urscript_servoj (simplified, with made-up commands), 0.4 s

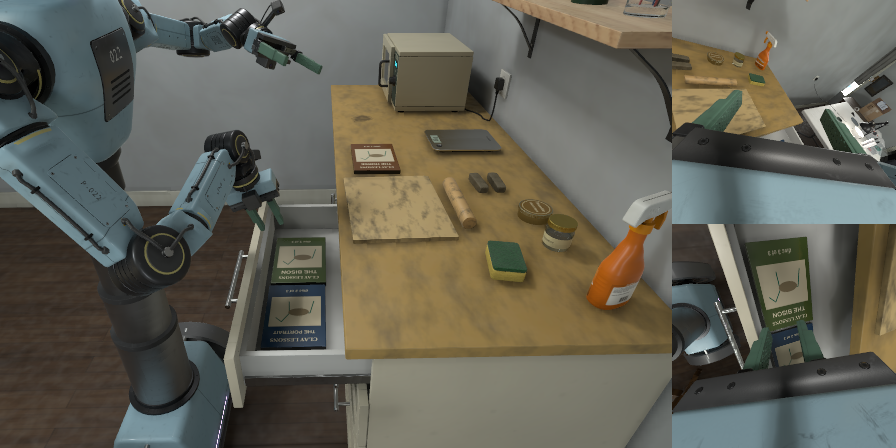R joints 33 12 -70 109 20 -94 -19, 351 29 922, 33 13 -94, 94 5 33, 36. L joints 28 71 -27 140 52 -31 -131, 428 172 1241, 71 -66 -23, -58 -74 34, 110. Torso joints 417. Camera 479 -819 1477, 2 83 -55, 100 -3 0
right: servoj([0.5845, 0.2154, -1.2224, 1.9047, 0.3540, -1.6490, -0.3382])
right: rq_move(171)
left: servoj([0.4858, 1.2358, -0.4797, 2.4384, 0.9009, -0.5406, -2.2926])
left: rq_move(0)
set_torso([0.417])

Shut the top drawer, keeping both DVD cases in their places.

right: servoj([0.3493, 0.5153, -1.3684, 2.2463, -0.0200, -1.4124, -0.2076])
